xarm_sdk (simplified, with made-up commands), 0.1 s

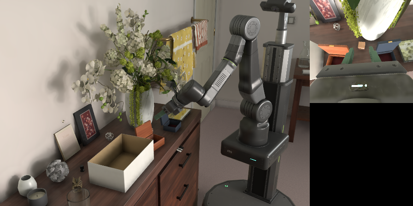R 452 -305 112, 15 -73 -67, -98 -20 0, 47. Camera 1530 596 731, -70 -61 -37, -65 76 -2
arm.set_servo_cartesian([452.5, -305.5, 112.1, -179.9, -47.8, -78.8])
arm.set_gripper_position(363)

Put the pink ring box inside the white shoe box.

arm.set_servo_cartesian([458.9, -322.5, 94.1, -180.2, -50.0, -81.0])
